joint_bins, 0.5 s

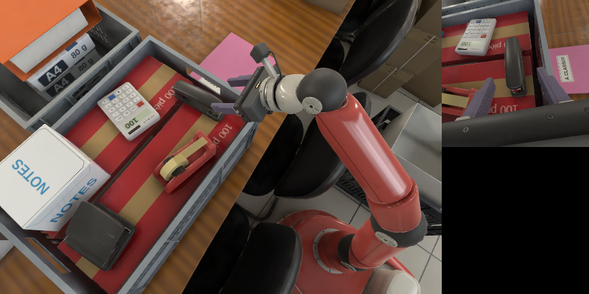R joints 1 11 -4 50 12 69 169, 629 4 307, 76 12 -63, 15 -99 -2, 66. Torso joints 193. Camera 454 265 808, 20 -29 -94, -79 -61 2

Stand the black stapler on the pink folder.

121 134 127 121 116 128 139 153 128
